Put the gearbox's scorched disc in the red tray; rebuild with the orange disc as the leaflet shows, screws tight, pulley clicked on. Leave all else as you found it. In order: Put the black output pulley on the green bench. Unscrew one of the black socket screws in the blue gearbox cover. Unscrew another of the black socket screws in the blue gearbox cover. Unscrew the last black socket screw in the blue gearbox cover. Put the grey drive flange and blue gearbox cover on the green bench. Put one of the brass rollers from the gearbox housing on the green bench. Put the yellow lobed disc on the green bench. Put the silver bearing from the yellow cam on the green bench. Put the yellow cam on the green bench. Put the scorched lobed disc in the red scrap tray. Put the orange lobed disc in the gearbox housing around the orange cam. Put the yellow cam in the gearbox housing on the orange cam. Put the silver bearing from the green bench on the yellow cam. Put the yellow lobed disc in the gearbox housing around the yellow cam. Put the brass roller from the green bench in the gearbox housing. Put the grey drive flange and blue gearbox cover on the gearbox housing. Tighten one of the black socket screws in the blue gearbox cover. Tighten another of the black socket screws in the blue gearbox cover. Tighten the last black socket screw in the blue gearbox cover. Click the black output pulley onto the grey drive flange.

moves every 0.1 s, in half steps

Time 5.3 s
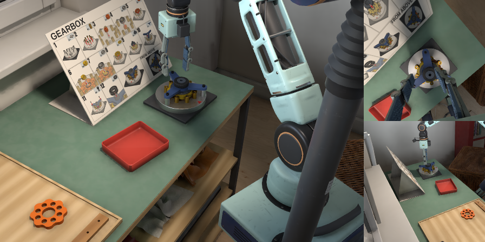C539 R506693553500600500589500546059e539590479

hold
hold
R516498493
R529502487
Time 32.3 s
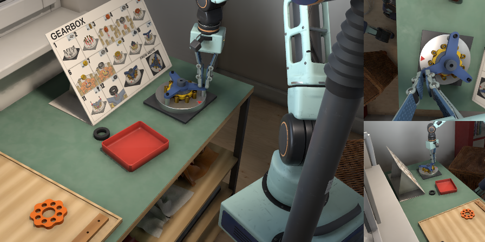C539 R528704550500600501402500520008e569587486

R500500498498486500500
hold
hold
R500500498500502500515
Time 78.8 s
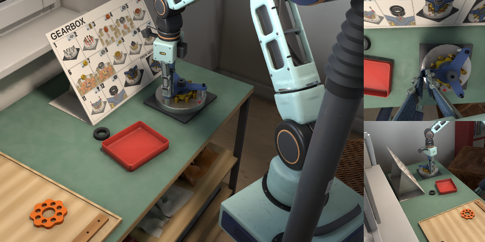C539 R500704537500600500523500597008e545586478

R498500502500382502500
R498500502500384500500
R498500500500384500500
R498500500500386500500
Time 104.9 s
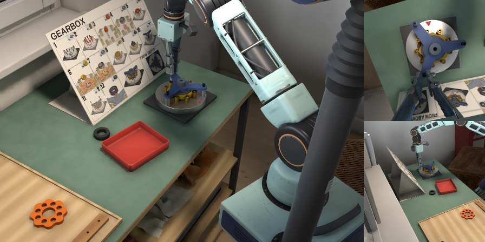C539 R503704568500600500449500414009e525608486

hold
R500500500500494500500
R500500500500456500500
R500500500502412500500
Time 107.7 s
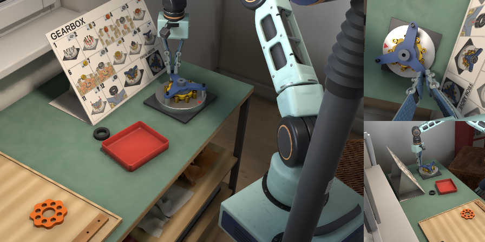C539 R504704568501600501400501503008e554608501

hold
R498500498498500502500
hold
hold
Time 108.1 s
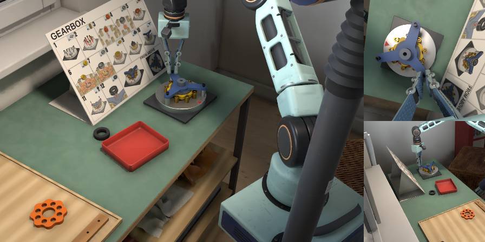C539 R504704568500600500400500501008e555609501

R498500498500500500514
R498500498500500500506
hold
hold
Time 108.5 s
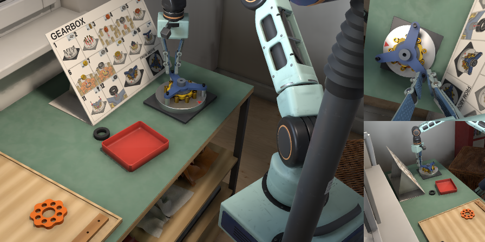C539 R503704568500600500400500501014e554609501

R502500500500506500500
R502500500500546500500
R500500500500590500500
R498500500498610500500
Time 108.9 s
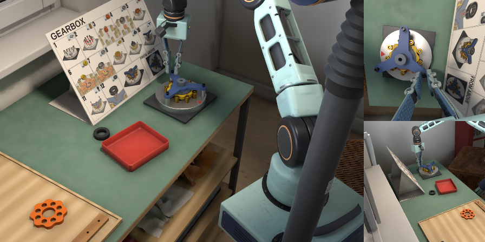C539 R503704568500600500406500534014e553608500

R500500500498614500500
R500500500500616500500
R500500500500616498500
R500500500500614500500
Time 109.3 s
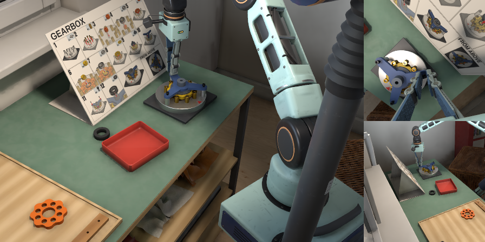C539 R503704568500600500466500594014e548606497

R500500500500614500500
R500498500500616500500
R500500500500616500500
R500502500498614500500
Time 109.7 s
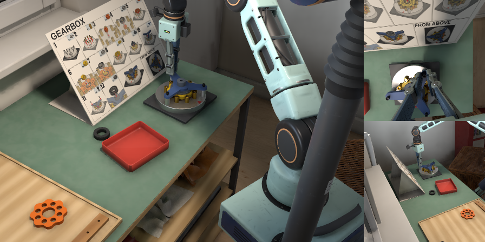C539 R503704568500600500550500586014e543604494

R500500500498614500500
R500500500500614500500
R500500500500616500500
R500500500498614500500
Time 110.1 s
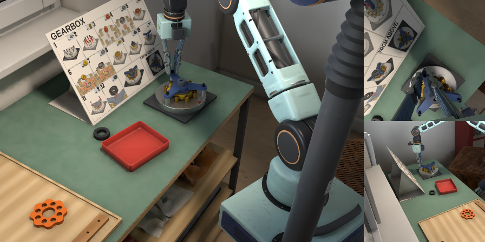C539 R503704568500600500599500517014e538604492

R500502500498612500500
R500502500500616498500
R500500500500614498500
R500500500500616500500
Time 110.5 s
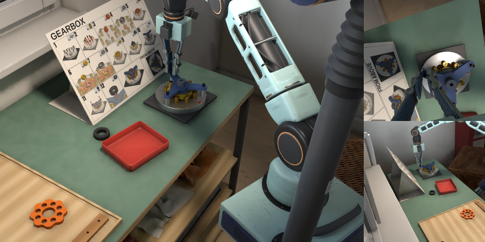C539 R503704568500600500577500436014e533605490

R500500500500616500500
R500500500500614500500
R500500500500614500500
R500500500498614500500
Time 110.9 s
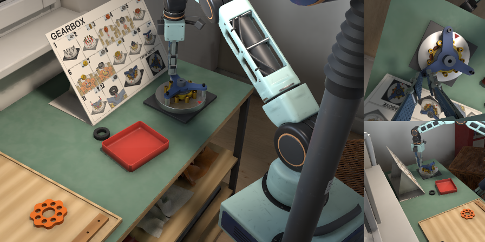C539 R503704568500600500500500400014e528606487

R500500500498608500500
R500500500500572500500
R500500500500526500485
hold
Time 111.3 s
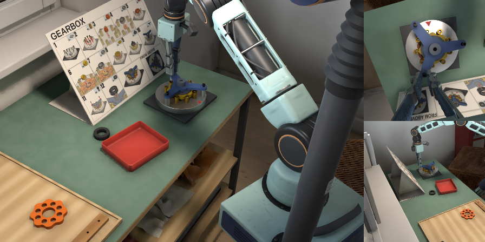C539 R503704568500600500449500414013e525608486

hold
hold
R500500500502494500500
R500500500502458500500
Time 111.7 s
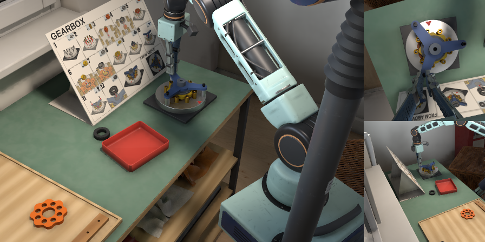C539 R503704568500600500450500413008e525608486

R500500500500416500500
R500500500500396500500
R502500500500394500500
R502500502502392500500
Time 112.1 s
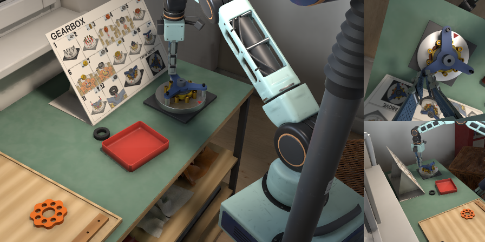C539 R503704568500600500509500400008e529606488

R502500502502392500500
R500500502500394500500
R500500504500392500500
R500500504500390502500
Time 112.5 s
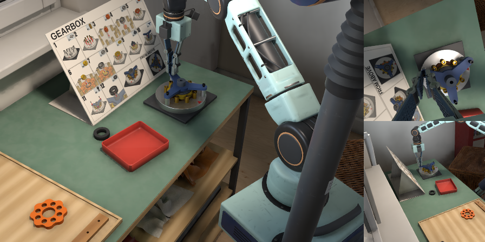C539 R503704567501600500579499439008e534605490

R500500504500392502500
R500500504502392502500
R498500504502392502500
R498500504502392500500
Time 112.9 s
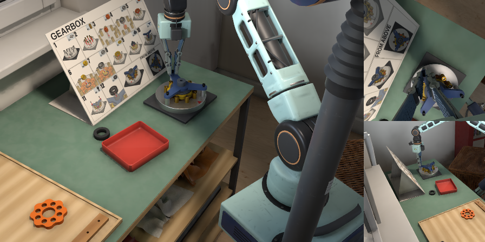C539 R504704567500600500596500527008e539604492

R496500504502392500500
R496500504500392502500
R496500504500392502500
R496500502502394502500
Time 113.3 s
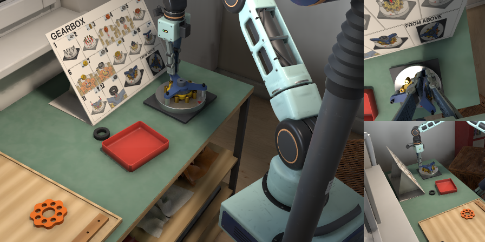C539 R504704568501600499546500589008e543605495

R496500502502392502500
R496500502500392502500
R496500500500394502500
R496500500500392502500
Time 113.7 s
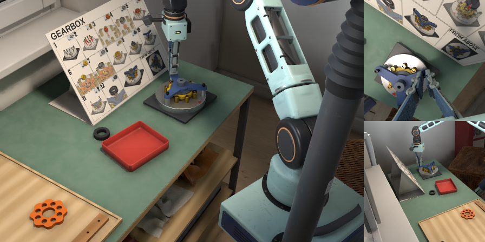C539 R504704568501600500467500594008e548606497

R496500500500392502500
R496498498500398502500e525508515
R496498498500408500500
R498498498500442500500
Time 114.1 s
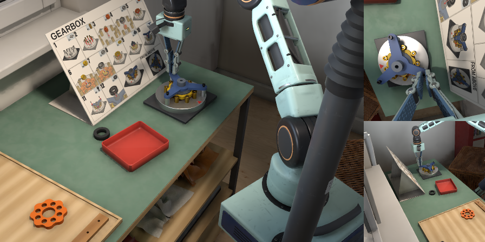C539 R504703568501600500411501545008e552607500

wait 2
R498500498
hold
R498502498
R498504498498500502514
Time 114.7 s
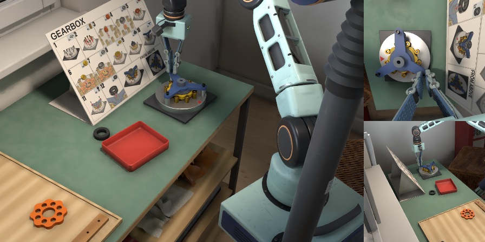C539 R504703568501600500407500536008e553607500

R498504498498500502510
R498502498500502500500
hold
hold
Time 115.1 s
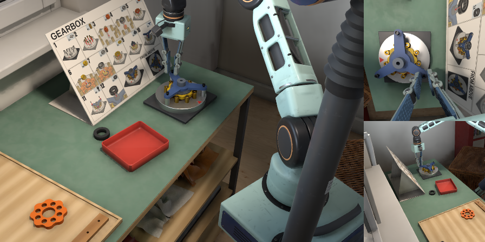C539 R503704568500600500407500536019e553608500

hold
hold
R500490500
R500478500500504500520
R502470498500522500500
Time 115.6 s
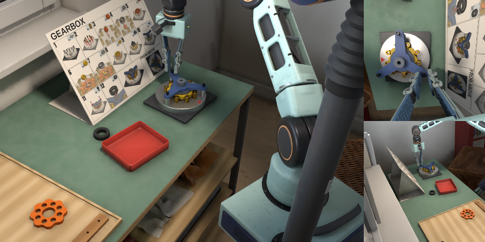C539 R503702568500600500407500537019e553607499

R504468494500546500500
R509468480500570500500
R514468465500586500500
R518478457500590500500
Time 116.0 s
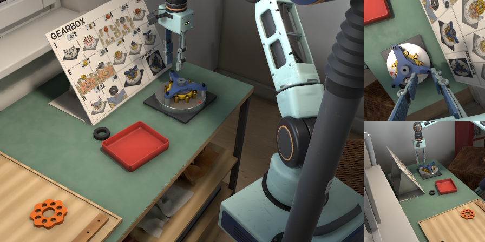C539 R505694564500600501436499577039e553599494

R520492453498592500500
R522506451498592500500
R522514453498590500500
R515520467498574500500
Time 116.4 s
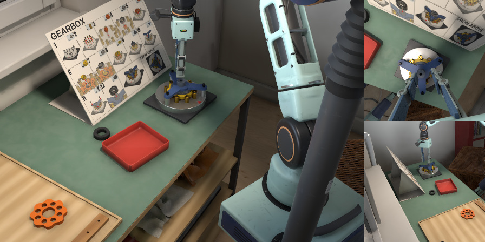C539 R510695553499600500500500600039e553589485

R507520484498552498500
R502514494498526498500
R500504498500508500500
R500500500
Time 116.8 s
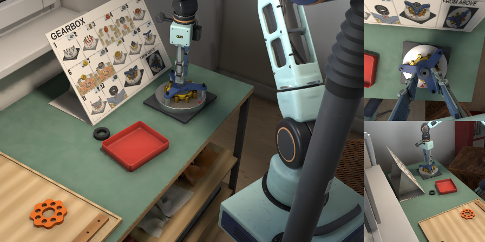C539 R511698551500600500524500597039e552588483

hold
R500502500
R500506500
R500514500
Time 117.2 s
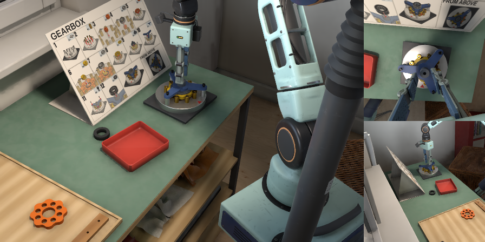C539 R510699551500600500524500597039e552588484

R500522500
R500526500
R500516500
hold
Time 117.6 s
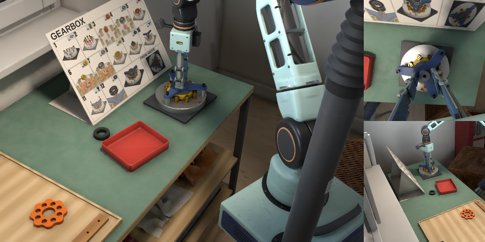C539 R510703551500600500524500597039e551590485

R500500500
R500500500500500500461
hold
hold
hold
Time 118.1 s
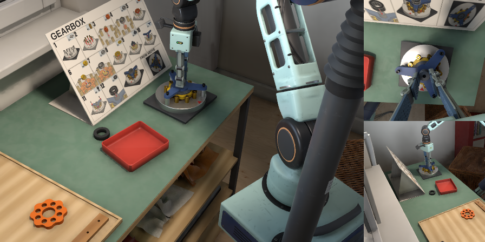C539 R511703551500600500524500597027e551590485

hold
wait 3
R500498500
R500494500
R500490500
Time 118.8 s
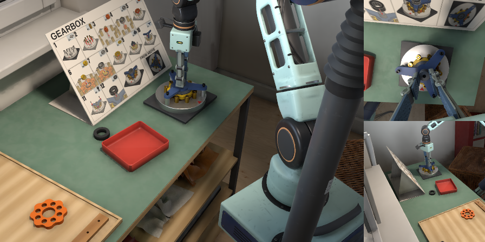C539 R511702551500600500524500597027e551590485

R500488500
R500486500
R500484500
R500480500
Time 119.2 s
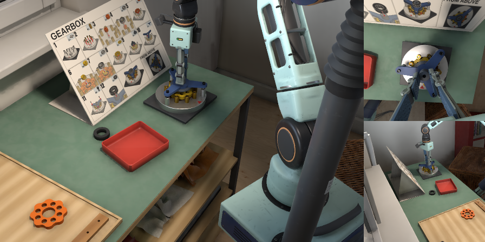C539 R510700551500600500524500597027e551589484

R500478498
R500474500
R498474498
R483478485
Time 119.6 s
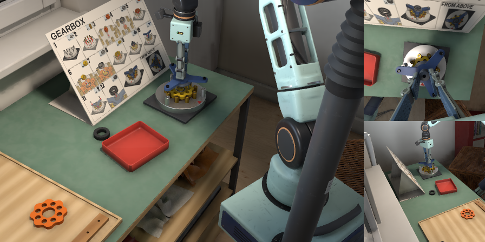C539 R510694551500600500524500597027e552587482

R465482468
R444488448
R431494437
R425500431
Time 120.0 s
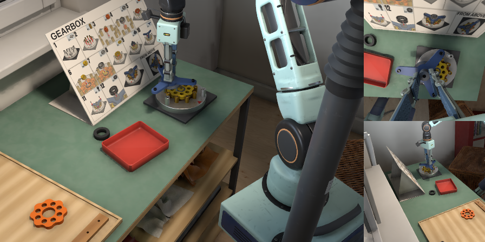C539 R499692541500600500524500597027e548584477

R423500429
R425498431
R425498431498500500500
R427500431
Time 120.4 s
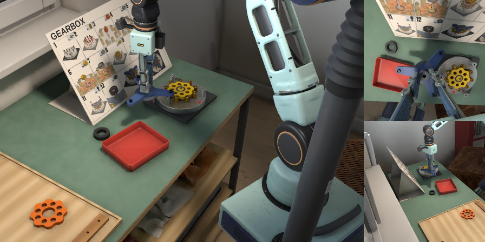C539 R482691526500600500524500597027e541583472

R425500431
R425500431
R425500431
R425498431
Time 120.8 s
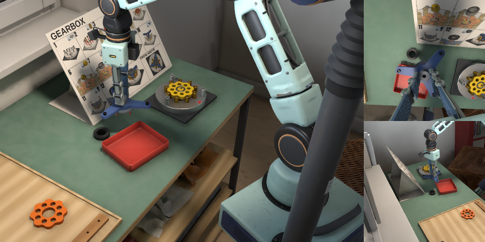C539 R465692510500600500524500597027e533585467

R425498431
R425500433
R423500431
R425506433
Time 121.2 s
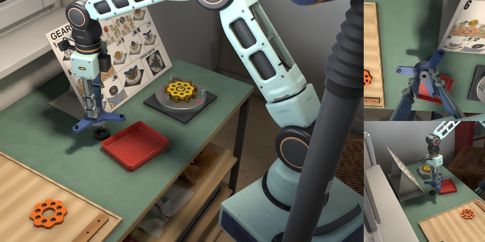C539 R448692495501600500524500597027e523589462

R429516435
R442544447
R456568460
R475568479
